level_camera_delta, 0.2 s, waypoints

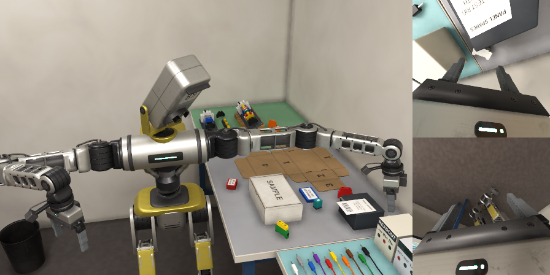R -428 721 823, 0 100 0, -83 0 56, 110. L 637 791 1047, 15 98 -9, 49 1 87, 72. Base. Camera 896, -2 44 90, 100 4 0

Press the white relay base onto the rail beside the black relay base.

R500500500 L506508497499511496500
